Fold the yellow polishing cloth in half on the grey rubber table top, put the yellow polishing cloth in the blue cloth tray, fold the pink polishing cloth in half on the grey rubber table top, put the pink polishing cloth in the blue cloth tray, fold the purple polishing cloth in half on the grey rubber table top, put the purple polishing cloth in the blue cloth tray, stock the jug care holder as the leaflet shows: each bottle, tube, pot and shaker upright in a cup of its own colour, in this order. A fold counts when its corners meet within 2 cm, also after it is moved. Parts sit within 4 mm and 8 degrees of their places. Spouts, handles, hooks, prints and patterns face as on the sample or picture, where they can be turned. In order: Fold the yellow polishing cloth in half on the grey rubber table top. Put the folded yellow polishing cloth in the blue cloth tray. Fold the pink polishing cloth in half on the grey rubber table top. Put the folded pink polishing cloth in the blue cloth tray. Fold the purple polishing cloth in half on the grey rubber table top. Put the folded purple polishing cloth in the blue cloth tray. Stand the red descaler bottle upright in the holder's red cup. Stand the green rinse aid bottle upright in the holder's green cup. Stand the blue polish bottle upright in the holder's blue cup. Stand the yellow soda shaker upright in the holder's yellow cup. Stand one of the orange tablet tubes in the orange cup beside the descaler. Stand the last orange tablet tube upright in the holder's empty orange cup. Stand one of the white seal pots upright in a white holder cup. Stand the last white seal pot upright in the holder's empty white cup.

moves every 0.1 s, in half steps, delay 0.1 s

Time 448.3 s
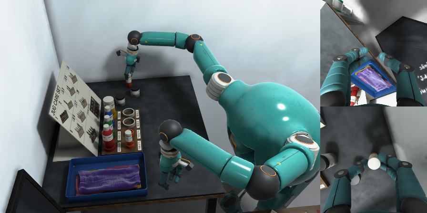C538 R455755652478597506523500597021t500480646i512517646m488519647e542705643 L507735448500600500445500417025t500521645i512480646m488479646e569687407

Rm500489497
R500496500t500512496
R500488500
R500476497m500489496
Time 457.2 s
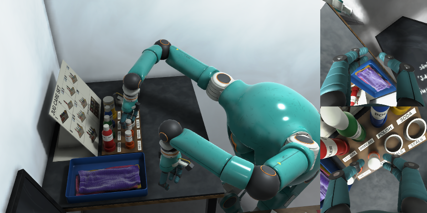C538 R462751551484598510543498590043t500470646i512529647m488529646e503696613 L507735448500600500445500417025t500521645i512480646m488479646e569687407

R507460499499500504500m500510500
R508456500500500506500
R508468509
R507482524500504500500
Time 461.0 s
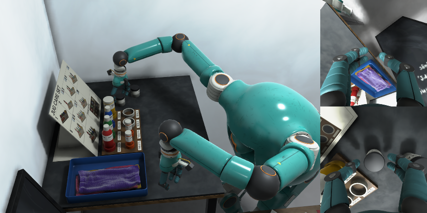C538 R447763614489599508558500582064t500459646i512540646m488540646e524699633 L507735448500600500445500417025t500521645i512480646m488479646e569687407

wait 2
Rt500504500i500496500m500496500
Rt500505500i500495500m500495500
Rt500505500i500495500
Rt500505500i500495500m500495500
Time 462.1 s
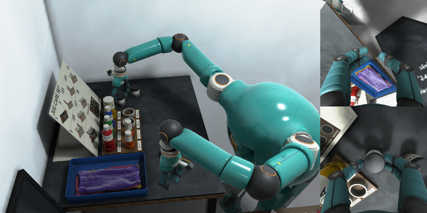C538 R447763614489599508558500582043t500470646i512529647m488530647e524699633 L507735448500600500445500417025t500521645i512480646m488479646e569687407

Rt500501500i500495500m500500501
Rt500505498i500497499m500497499
Rt500509497i500494498m500493498
Rt500514496i500491497m500490497
Ri500491498
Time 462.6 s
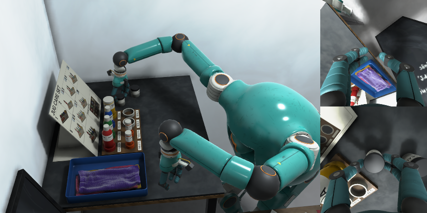C538 R447763614489599508558500582041t500471645i512528646m488529646e524699633 L507735448500600500445500417025t500521645i512480646m488479646e569687407

Ri500491498
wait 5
R501490499
R503478500
R504466501
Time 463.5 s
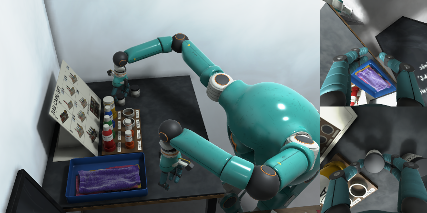C538 R447762614489599508558500582040t500472645i512528646m488529646e524699633 L507735448500600500445500417025t500521645i512480646m488479646e569687407

R507460499499502499500
R514456492
R524458485500500500500
R533464471e517508512
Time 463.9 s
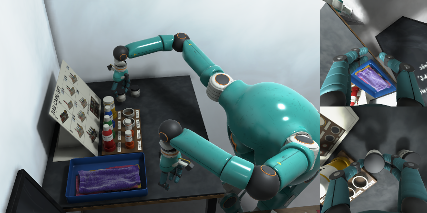C538 R449754613489599508558500581040t500472645i512528646m488529646e525698634 L507735448500600500445500417025t500521645i512480646m488479646e569687407

R538472458e511508509
R531484448500502500500
R524492447499506499500
R518496444499508499500
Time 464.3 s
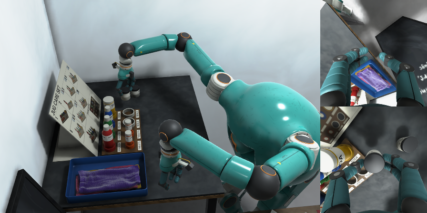C538 R456748603488599508559500581040t500472645i512528646m488529646e527699635 L507735448500600500445500417025t500521645i512480646m488479646e569687407

R517498442500508500500
R515500438499508499500
R512498438499508499500
R508500436500506500500
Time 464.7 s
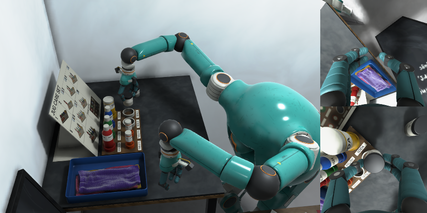C538 R460747592489599508564500577040t500472645i512528646m488529646e524698633 L507735448500600500445500417025t500521645i512480646m488479646e569687407

R504502435500506500500
R501504435499508499500
R500506439499508499500
R498512452500506500500
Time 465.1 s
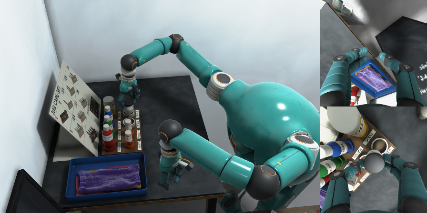C538 R461748578490599509568500574040t500472645i512528646m488529646e517697628 L507735448500600500445500417025t500521645i512480646m488479646e569687407

R498516466500504500500
R498518480
R497518489
R499512496
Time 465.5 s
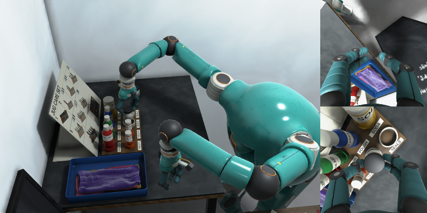C538 R460751570490599509570500571040t500472645i512528646m488529646e512697623 L507735448500600500445500417025t500521645i512480646m488479646e569687407

hold
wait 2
R500500500
R500502500
R503504500501500499500
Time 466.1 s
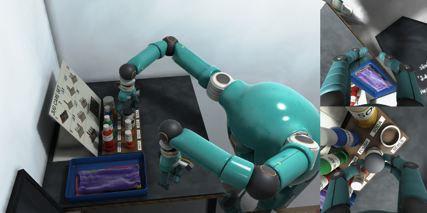C538 R460752569490599509570500571040t500472645i512528646m488529646e511697623 L507735448500600500445500417025t500521645i512480646m488479646e569687407

R503506500
R500508500
R500508500
R500508500
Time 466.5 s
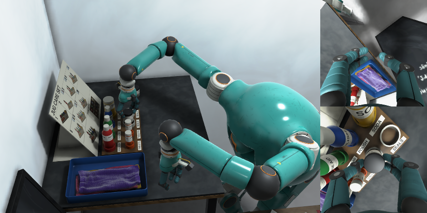C538 R460754569491599510570499571040t500472645i512528646m488529646e511697623 L507735448500600500445500417025t500521645i512480646m488479646e569687407

R500506500
R500506500
R500506500
R500506500
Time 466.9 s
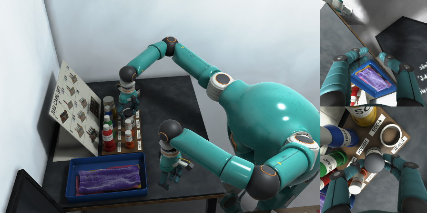C538 R460755569491599510570499571040t500472645i512528646m488529646e511698623 L507735448500600500445500417025t500521645i512480646m488479646e569687407

R500508500
R500510500
R500508500
R501508499
